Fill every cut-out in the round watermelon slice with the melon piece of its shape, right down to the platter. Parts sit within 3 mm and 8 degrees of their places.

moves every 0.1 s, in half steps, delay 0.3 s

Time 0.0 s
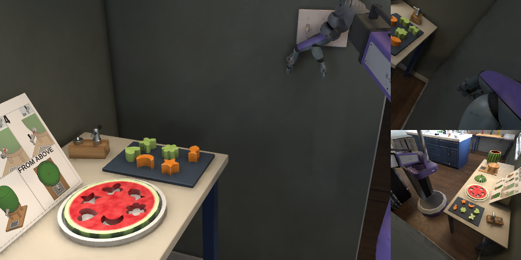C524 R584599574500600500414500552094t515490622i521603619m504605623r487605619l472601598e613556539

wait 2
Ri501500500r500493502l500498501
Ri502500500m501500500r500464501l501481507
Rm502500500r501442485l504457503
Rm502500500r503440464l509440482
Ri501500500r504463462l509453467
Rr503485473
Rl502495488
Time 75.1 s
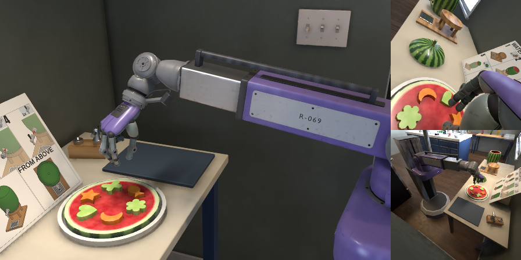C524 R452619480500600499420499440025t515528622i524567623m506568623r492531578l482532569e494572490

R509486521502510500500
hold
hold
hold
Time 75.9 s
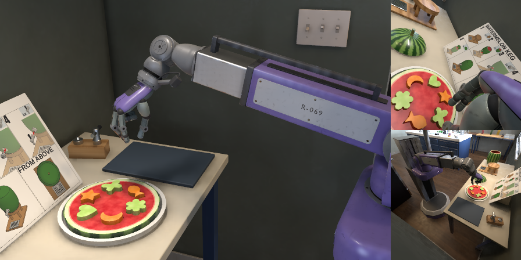C524 R455613490500600500411500455025t515528622i524567623m506568623r492531578l482532570e500567494

hold
hold
hold
hold
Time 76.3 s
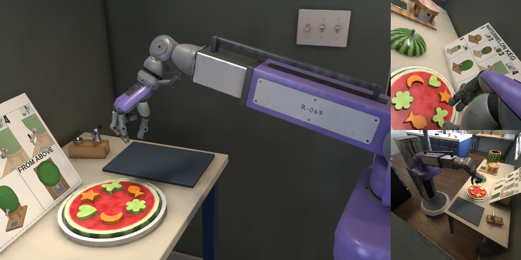C524 R455613490500600500411500455025t515528622i524567623m506568623r492531578l482532570e500567494

done
